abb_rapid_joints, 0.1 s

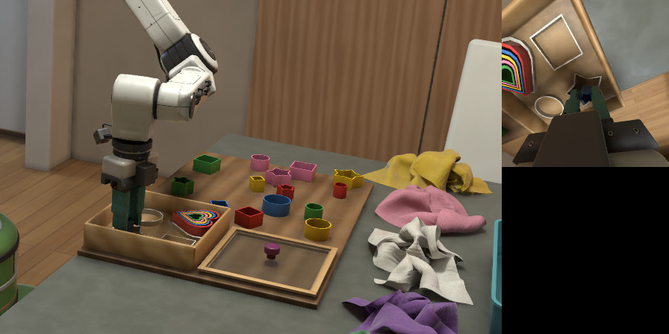R joints -17 43 85 92 -43 -94 -61, 658 -285 58, 0 0 -100, -16 -99 0, 26. Torso joints 504. Base. Camera 1384 -1466 643, -37 87 -32, 90 42 11
MoveAbsJ [-17.2,42.6,85.1,91.6,-42.7,-94.5,-60.8], vmax, fine, tool0;
g_MoveTo 25.6;
Set_torso [504.2];
Set_base [0.0,0.0,0.0];

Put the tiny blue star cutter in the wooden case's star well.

MoveAbsJ [-17.3,42.0,85.4,90.4,-42.1,-93.4,-60.2], vmax, fine, tool0;
g_MoveTo 40.7;
